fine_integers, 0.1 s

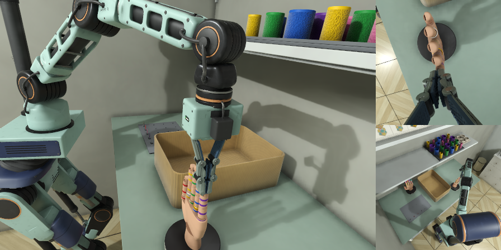R 491 -434 241, 0 0 -100, 98 18 0, 1. Base. Camera 377 -792 531, 18 90 -39, 98 -17 6
49147,-43400,24088,20126,24101,-15,92,0,0,0

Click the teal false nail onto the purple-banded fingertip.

49039,-43309,24188,20125,24101,-15,1292,-4,1,0
